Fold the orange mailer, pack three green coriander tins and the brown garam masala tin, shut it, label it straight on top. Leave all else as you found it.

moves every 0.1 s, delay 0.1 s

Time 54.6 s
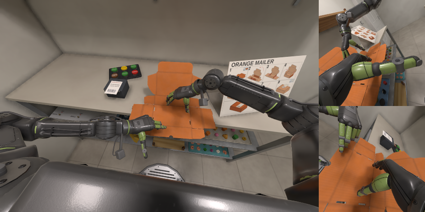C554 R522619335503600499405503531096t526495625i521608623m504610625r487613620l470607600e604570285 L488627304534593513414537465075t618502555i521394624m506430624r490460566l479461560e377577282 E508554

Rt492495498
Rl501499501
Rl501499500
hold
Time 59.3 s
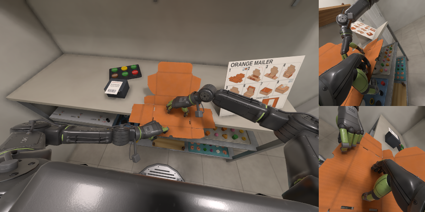C553 R521636335499600501404498529081t515497624i521595626m504593625r487595622l472596607e603579283 L497641306535592516416538461024t516481606i517426608m506457574r490460566l478461560e385592286 E508554

L500478508500499500500t500499500e499489508
L500478512500499500500
Rm499508502 L501479515500498500500
Rt500508501m499509502 L502481517500498501500t498497499
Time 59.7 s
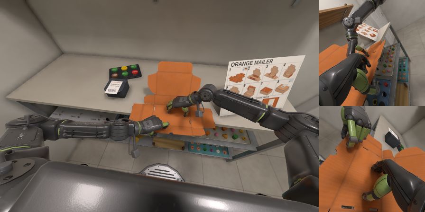C553 R521635335499600501404498529081t515498624i521595626m504594625r487595622l472596607e603579284 L497633309534593517417538459026t519482607i517426608m506457574r490460566l478461560e385587289 E508554

L502484520500497501500t497497498
L501488522500497500500t497496498
L500491524500497500500
L498495525500497500500t497497499
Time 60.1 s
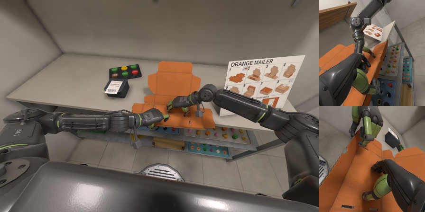C553 R521635335498600502404498529080t515499624i521594626m504594626r487595622l472596607e603579284 L497626316533593518419538456025t518481607i517426608m506457574r490460566l478461560e386584293 E508554

L497499526t497497499
Rm500508501 L496503526500499500500t496497499
L496507526
Rm501508500 L496511523
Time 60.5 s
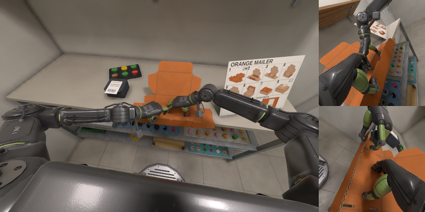C553 R521635335499600502404498530080t515500624i521594626m503595626r487595622l472596607e603579284 L497625325533593519420538453022t518478605i517426608m506457574r490460566l478461560e386581295 E508554

Rt499505501 L497514521t496501501
Rm501507500 L498513516t496502501
Lt496503501
R501516497t499504501m501507501 L497498506
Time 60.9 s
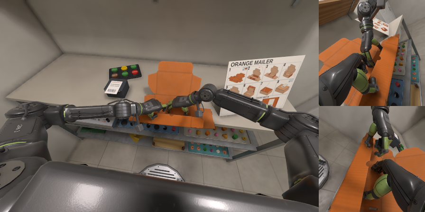C553 R521635335499600501405499530080t515500625i521594626m503596625r487595622l472596607e603579284 L496629332533592519420538453021t517477605i517426608m506457574r490460566l478461560e388581296 E508554

Rm502506501 L494487507t495504502
L491476504500500501500
Rt499502500i500501500m501504501 L488470495500501502500
Rt499505500i500498500m500500501 L480473486498504505500
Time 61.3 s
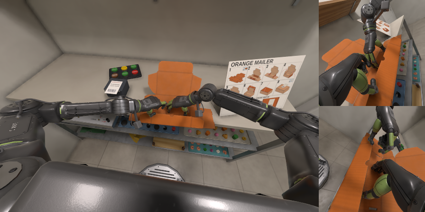C553 R521635335500600501405499530080t516500625i521594626m504595625r487595622l472596607e603579283 L494623333532593519420538453024t514480606i517426608m506457574r490460566l478461560e386577296 E508554

Rt499509500i500496500m500498500 L469482480496509510500t502500500
Ri500495500 L461489478494512515500t504499500
Rt499509501 L458491477493512516500
Rt499507501i500498501 L459493476493513515500
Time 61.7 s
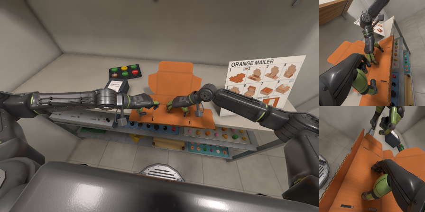C553 R521635335499600501405499530080t516499624i521594625m504594624r487595622l472596607e603579283 L482615325521597512411524461024t514481607i517426608m506457574r490460566l478461560e378561291 E508554

Rt499505501 L460498474494513514500
Rt499504500i500499500m500500501 L465509473495512511500
Rt499503500 L471523474497509507500
Ri501500500 L478529477498507503500
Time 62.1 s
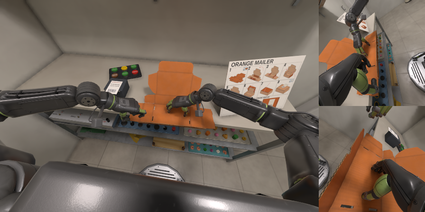C553 R521635335499600501404499530080t516499624i521593626m504594625r487595622l472596607e603579283 L464615314503600502403503476024t516480607i517426608m506457574r490460566l478461560e371555280 E508554

Rt499503501 L484526483499505501500
Rt499503501 L491517489
L497507496500501501500
Rt499502500
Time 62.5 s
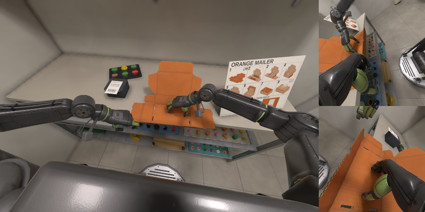C553 R521635335499600501404499530080t516498624i520593626m503593625r487595622l472596607e603579283 L456626306500600500401500483024t516480607i517426608m506457574r490460566l478461560e368557273 E508554

Ri501501500 L502499501500500500500
hold
hold
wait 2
L501500502
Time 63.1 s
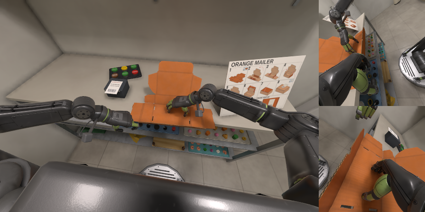C553 R521635335499600501404499530080t516498624i520593626m503593625r487595622l472596607e603579283 L456626305500600500401500483024t516480607i517426608m506457574r490460566l478461560e368557272 E508554

hold
L502500501
hold
hold
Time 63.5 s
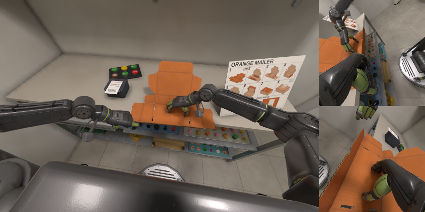C553 R521635335499600501404499530080t516498624i520593626m503594625r487595622l472596607e603579283 L456626306500600500401500483024t516480607i517426608m506457574r490460566l478461560e368557273 E508554

hold
Lt501502504i499497506
Lt501509512i498487514
Lt502520516i498475516
Lt498528512i500473509
Lt499523505i501483502
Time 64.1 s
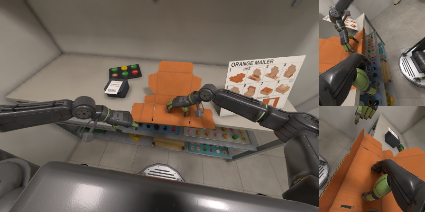C553 R521635335499600501404499530080t516498624i520593626m503594625r487595622l472596607e603579283 L456626306500600500401500483047t518493621i514406624m506457574r490460566l478461560e368557273 E508554

Lt499512500i501493499
Lt499505499
hold
hold
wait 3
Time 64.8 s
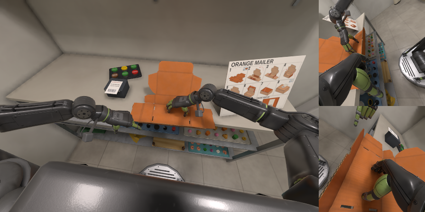C553 R521635335499600501404499530080t516498624i520593626m503594625r487595622l472596607e603579283 L456626306500600500401500483071t515512623i515395623m506457574r490460566l478461560e368557273 E508554

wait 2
L501501510500501500500
L501503520e505497514
L501503525500500500500
L502501524500497500500
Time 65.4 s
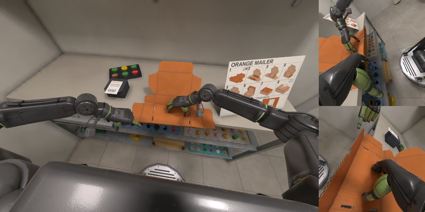C553 R521636335499600501405499530080t516498624i520593626m503594625r487595622l472596607e603579283 L457627311500600501401500484071t515512623i515395623m506457574r490460566l478461560e369557276 E508554

R503516496 L506497522500492500500
L510493521500488500500
L514492519500487500500
L518493515500488500500
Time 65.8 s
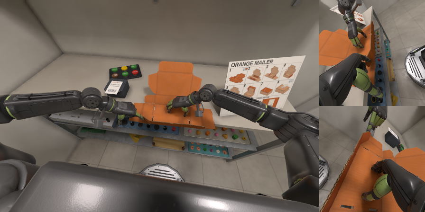C553 R521636335499600501405499530080t516498624i521593626m504593625r487595622l472596607e603579283 L459626320501600500404500472071t515512623i516395624m506457574r490460566l478461560e372557282 E508554

L522494511501490501500i499498499
L523495506501493501500
L524495501500497500500
L524496497i499498499
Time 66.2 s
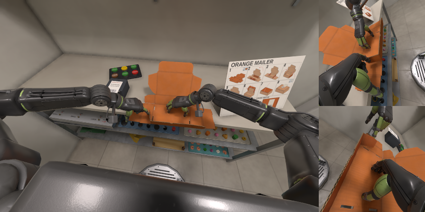C553 R521636335499600501404499530080t516498624i521593626m504593625r487595622l472596607e603579283 L468624324500600500408500460071t515512623i515396624m506457574r490460566l478461560e377557289 E508554

L523498494500502500500i499500500
L523501492500504500500i500501500
L521503490500507500500i501503501
L517505489500508500500i501504501e513502513
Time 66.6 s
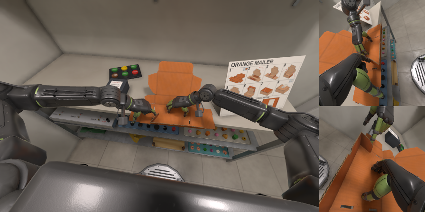C553 R521636335499600501404499530080t516498624i521593626m504593625r487595622l472596607e603579283 L478623321500600500407500464070t515512623i514397624m506457574r490460566l478461560e382559297 E508554

L510504492i501504501e508499508
L502500498i501504501e501499501
L488496505500497500500i501504501e490497490
L474494511500494500500i501504502e480494479
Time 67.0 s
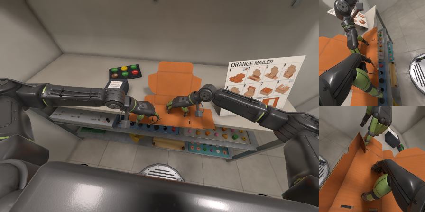C554 R521636335499600501404499530080t516498624i521593626m504594625r487595622l472596607e603579283 L480624319500600501405500469068t515512623i515401625m506457574r490460566l478461560e385559300 E508554

L467494517500494500500i501504502e480493476
L467496521499494500500i500495499e481493477
L470500526499496500500i500491498
L473503530500498500500i499490497
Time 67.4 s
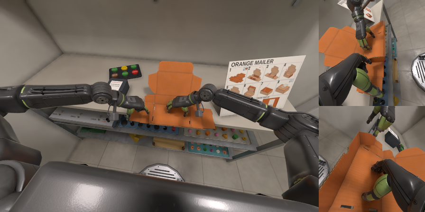C553 R521635335499600501404499530080t516498624i521593626m504593625r487595622l472596607e603579283 L467622327500600500408500460068t515512623i516402626m506457574r490460566l478461560e378556291 E508554

L476504533
L478505534
L483504536
L488504538
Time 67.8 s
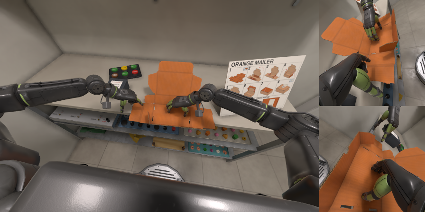C553 R521635335499600501404499530080t516498624i521593626m504593625r487595622l472596607e603579283 L456624341500600500409500459072t515512623i515394624m506457574r490460566l478461560e376556289 E508554

L494508539
L500513538e518506522
L508516535e522506525
L514516529
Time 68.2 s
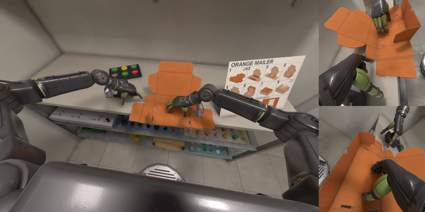C554 R521636335499600501404499530080t516498624i521593626m504593625r487595622l472596607e603579283 L454629357501600500409500459072t515512623i515394624m506457574r490460566l478461560e382559296 E508554

L519508512
L521497495
L515490483
L507488479
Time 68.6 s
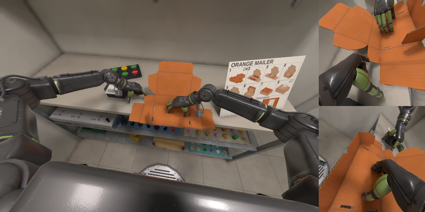C554 R521636335499600501404499529080t516498624i521593626m504593625r487595622l472596607e603579283 L461631360500600500409500459072t515512623i515394623m506457574r490460566l478461560e388561303 E508554

L503487478
L504487478
L507488479i501500500
L512490480
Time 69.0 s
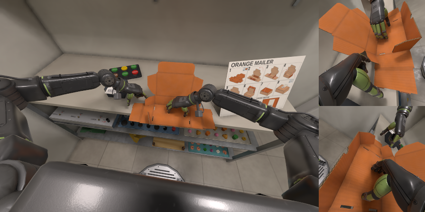C554 R521636335499600501404499530080t516498624i521593626m504593625r487595622l472596607e603579283 L463625351500600501409501459072t515512623i514395624m506457574r490460566l478461560e384557299 E508554

L517491484i502500500e502492503
L521492488
L524494495
L525496500i501498499
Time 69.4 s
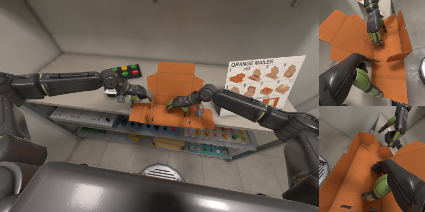C554 R521635335499600501404499530080t516498624i521593626m504593625r487595622l472596607e603579283 L470622345500600500409500459071t515512623i516396624m506457574r490460566l478461560e385554300 E508554

L525499503
L525503504i501499499
L523506506i500501500
L520507508i500503501
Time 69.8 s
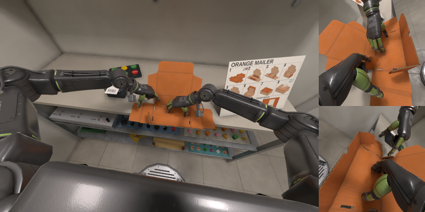C554 R521635335499600501404499530080t516498624i521593626m504593625r487595622l472596607e603579283 L481622346500600500409500459071t515512623i516396623m506457574r490460566l478461560e392555306 E508554

L512505506i500505502
L502501502i500505502
L487496498i500505502
L474492495i499504501e480492485
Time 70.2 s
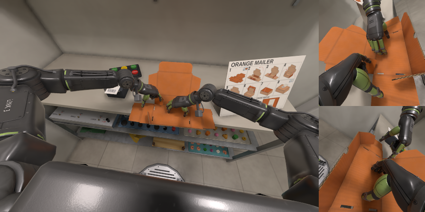C554 R521635335499600501404499529080t516498624i521593626m504593625r487595622l472596607e603579283 L484624348500600500409500459068t515512623i516402625m506457574r490460566l478461560e396556310 E508554

L467491491
L466494487i499495499
L468500481i500491498
L471505477i500491498
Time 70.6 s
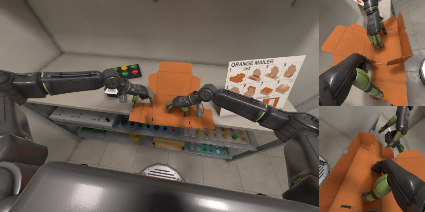C554 R521635335499600501404499529080t516498624i521593626m504593625r487595622l472596607e603579283 L470621344501600501409501459068t515512623i515401626m506457574r490460566l478461560e386554301 E508554

L469505481
L467503488
L468501494
L473500498
